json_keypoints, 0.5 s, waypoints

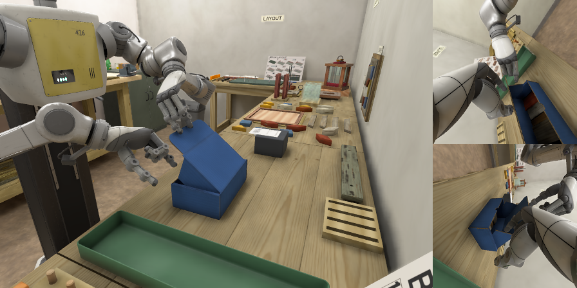R 564 -147 125, 75 9 -65, -3 99 11, 46, tips 11 7 134, 16 90 135, 7 47 79, -11 44 71. L 550 -26 199, 51 0 -86, -10 99 -6, 23, tips 14 -23 134, 17 -78 136, 7 -47 80, -11 -43 71. Base. Camera 903 -572 407, -39 84 -37, 90 43 0
{"right": {"points": [474.0, -158.4, 203.2, 565.0, -180.1, 121.2, 563.1, -114.9, 128.1], "thumb": [11.4, 7.0, 133.9], "index": [16.2, 90.1, 135.3], "middle": [7.1, 47.3, 79.5], "ring": [-11.0, 43.6, 71.0]}, "left": {"points": [489.2, -26.4, 302.2, 547.9, -4.7, 197.5, 552.3, -47.7, 200.0], "thumb": [14.1, -23.2, 134.0], "index": [16.6, -78.4, 135.6], "middle": [6.7, -47.0, 80.0], "ring": [-10.5, -43.5, 71.4]}, "base": [0.0, 0.0, 0.000]}

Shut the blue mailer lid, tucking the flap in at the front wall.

{"right": {"points": [622.4, -175.2, 239.0, 670.2, -194.7, 125.0, 663.0, -124.4, 132.1], "thumb": [10.6, 5.0, 133.9], "index": [16.0, 96.3, 135.5], "middle": [7.1, 47.4, 80.1], "ring": [-11.0, 43.8, 70.8]}, "left": {"points": [471.1, -25.8, 273.9, 530.0, -5.0, 169.2, 534.3, -47.4, 171.9], "thumb": [14.6, -23.8, 134.2], "index": [16.4, -77.4, 135.5], "middle": [6.7, -47.1, 80.2], "ring": [-10.6, -43.5, 71.3]}, "base": [0.1, 0.0, 0.000]}
